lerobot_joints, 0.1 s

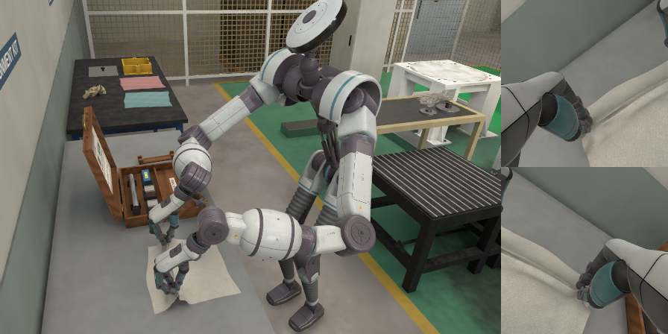R joints 77 16 -66 94 18 -97 78, 761 62 57, 0 0 -100, 95 -31 0, 0, tips 22 48 153, 31 64 155, 5 58 153. L joints 62 38 -32 90 45 -69 9, 829 274 57, 1 1 -100, -95 30 -1, 0, tips 20 -49 153, 29 -59 154, 7 -60 153. Torso joints 479. Base. Camera 1147 1071 950, -51 -70 -49, -82 57 4
{"right_j1.pos": 76.8, "right_j2.pos": 15.7, "right_j3.pos": -65.7, "right_j4.pos": 94.3, "right_j5.pos": 18.2, "right_j6.pos": -97.5, "right_j7.pos": 77.7, "right_grip.pos": 0, "right_thumb_x.pos": 21.9, "right_thumb_y.pos": 48.2, "right_thumb_z.pos": 153.3, "right_index_x.pos": 31.3, "right_index_y.pos": 64.1, "right_index_z.pos": 155.5, "right_middle_x.pos": 5.4, "right_middle_y.pos": 57.9, "right_middle_z.pos": 152.7, "left_j1.pos": 61.7, "left_j2.pos": 38.3, "left_j3.pos": -32.4, "left_j4.pos": 90.4, "left_j5.pos": 44.6, "left_j6.pos": -68.9, "left_j7.pos": 8.9, "left_grip.pos": 0, "left_thumb_x.pos": 20.1, "left_thumb_y.pos": -49.0, "left_thumb_z.pos": 153.0, "left_index_x.pos": 29.4, "left_index_y.pos": -59.0, "left_index_z.pos": 153.7, "left_middle_x.pos": 6.7, "left_middle_y.pos": -59.6, "left_middle_z.pos": 153.1, "t1.pos": 478.7, "forward.pos": 0.0, "left.pos": 0.0, "turn_left.pos": 0.0}

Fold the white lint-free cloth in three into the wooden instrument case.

{"right_j1.pos": 76.8, "right_j2.pos": 15.7, "right_j3.pos": -65.7, "right_j4.pos": 94.3, "right_j5.pos": 18.2, "right_j6.pos": -97.6, "right_j7.pos": 77.6, "right_grip.pos": 0, "right_thumb_x.pos": 26.4, "right_thumb_y.pos": 84.7, "right_thumb_z.pos": 135.9, "right_index_x.pos": 27.6, "right_index_y.pos": 36.6, "right_index_z.pos": 142.3, "right_middle_x.pos": 6.6, "right_middle_y.pos": 49.7, "right_middle_z.pos": 147.8, "left_j1.pos": 61.6, "left_j2.pos": 38.3, "left_j3.pos": -32.4, "left_j4.pos": 90.4, "left_j5.pos": 44.6, "left_j6.pos": -69.0, "left_j7.pos": 8.8, "left_grip.pos": 0, "left_thumb_x.pos": 26.5, "left_thumb_y.pos": -84.2, "left_thumb_z.pos": 136.7, "left_index_x.pos": 28.4, "left_index_y.pos": -36.4, "left_index_z.pos": 142.5, "left_middle_x.pos": 7.0, "left_middle_y.pos": -50.3, "left_middle_z.pos": 147.9, "t1.pos": 478.6, "forward.pos": 0.0, "left.pos": 0.0, "turn_left.pos": 0.0}
